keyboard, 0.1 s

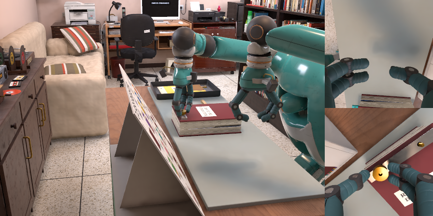R 65 393 1064, -1 100 1, 42 -1 91, 30, tips 0 -24 145, 12 23 146, -12 23 146. L 242 341 841, 1 100 -1, -98 1 -18, 30, tips 0 24 129, 12 -23 131, -12 -23 130. Base. Camera 488, 0 34 94, 100 0 0

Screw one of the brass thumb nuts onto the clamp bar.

R> w1 x6 thumb 0 2 0 index 0 -2 0 middle 0 -2 0
